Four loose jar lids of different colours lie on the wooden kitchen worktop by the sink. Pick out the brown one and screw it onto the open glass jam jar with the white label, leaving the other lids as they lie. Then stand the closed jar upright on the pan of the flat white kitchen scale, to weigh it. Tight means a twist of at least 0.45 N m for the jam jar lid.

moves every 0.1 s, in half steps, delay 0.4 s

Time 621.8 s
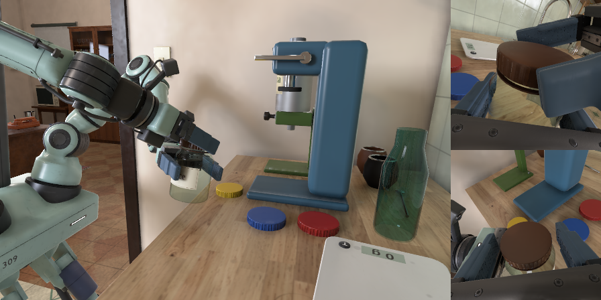C514 R488531390568548555563500422084e378478355 L489544380548508413415480451081e435495486

R500500500500500500460
R501500498500500500490
R501500498500500500490 L499500502500500500512
R501500498500502500490
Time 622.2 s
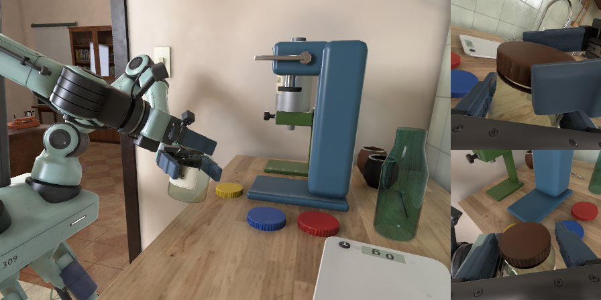C514 R488531390573544552558500419067e376478355 L488544379548508413415479451081e435495486

hold
hold
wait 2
R499498502
hold
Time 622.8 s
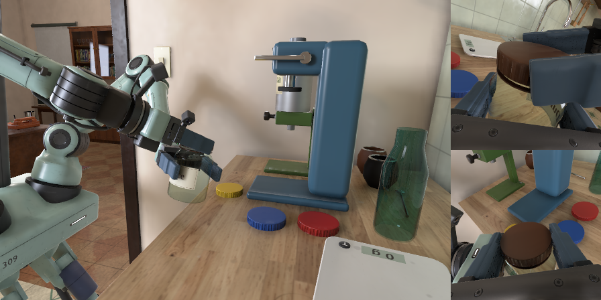C514 R488531390573544552558500419066e376478355 L488544379548509413415479451081e435495486

R506498493 L495498509
R518498474 L486494527
R536500448501506498500 L473488550
R560500424501514496500 L460486572
R576500410502524492500 L457484575
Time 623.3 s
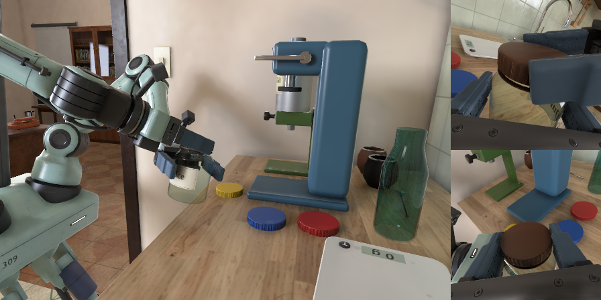C514 R489531390573544552558500418066e376478355 L488544380548509413415479451093e435495487

R589498401501530490500 L463488562
R592498400501534490500 L476492541
R594498400503536490500
R593498402503538488500
